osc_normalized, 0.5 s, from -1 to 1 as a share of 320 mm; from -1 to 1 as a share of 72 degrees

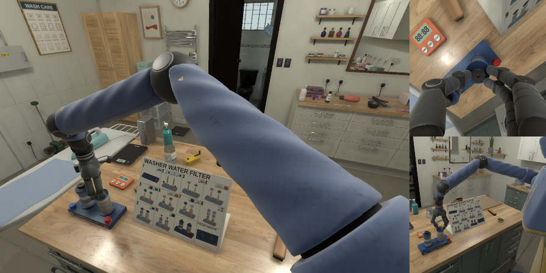R 824 276 161, 0 1 -100, -99 -17 0, 28, tips 0 -25 177, 15 28 178, -15 24 178. Base. Camera 146 -23 780, 83 -22 -51, -25 -97 0

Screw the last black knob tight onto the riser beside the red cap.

[0.002, 0.001, -0.003, 0.000, 0.000, -0.032, 0.94, 0.000, 0.067, -0.029, 0.000, -0.050, -0.017, 0.000, -0.052, -0.020, 0.000, 0.000, 0.000]
